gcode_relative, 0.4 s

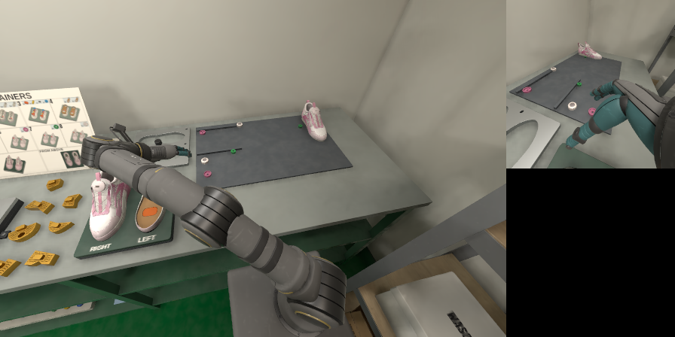R 512 308 957, 60 -1 -80, -2 -100 0, 81, tips 13 -9 104, 18 87 105, 3 88 105. Base. Head -12 48. Camera 17 144 1390, 65 -14 -74, -21 -98 0

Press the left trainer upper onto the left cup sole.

G91 G1 X75.4 Y-77.5 Z0.3 A-0.1 B-1.2 C0.1 S80.6
